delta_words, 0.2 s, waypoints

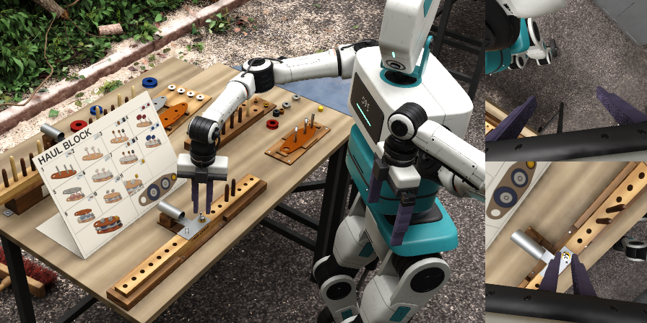R -53 1236 1383, 0 100 0, 100 0 -5, 22. L 358 998 1103, 0 100 0, 21 0 -98, 128. Base. Camera 1319, 3 61 79, 100 -5 0

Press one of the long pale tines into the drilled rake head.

R up 7 away 42 ccw 1 L right 0 B500500500
